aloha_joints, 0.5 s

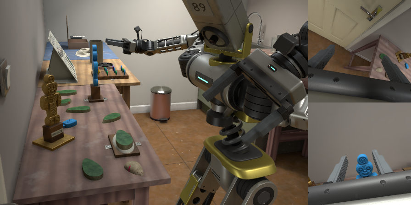R joints 71 134 -87 103 48 37 51, 303 -621 292, 99 -4 16, -4 -100 0, 57. L joints 93 119 -44 125 -62 82 33, 278 412 316, 72 -14 -68, 14 -93 34, 110. Torso joints 407. Base. Camera 569 849 514, -31 -89 -33, -95 31 4
[1.622, 2.082, -0.762, 2.190, -1.088, 1.431, 0.570, 1.00, 1.238, 2.335, -1.527, 1.805, 0.832, 0.650, 0.897, 0.52, 0.407, 0.000, 0.000, 0.000]

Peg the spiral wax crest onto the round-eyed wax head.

[1.622, 2.082, -0.762, 2.190, -1.088, 1.430, 0.569, 1.00, 1.200, 2.377, -1.485, 1.809, 0.820, 0.669, 0.949, 0.74, 0.407, 0.000, 0.000, 0.000]
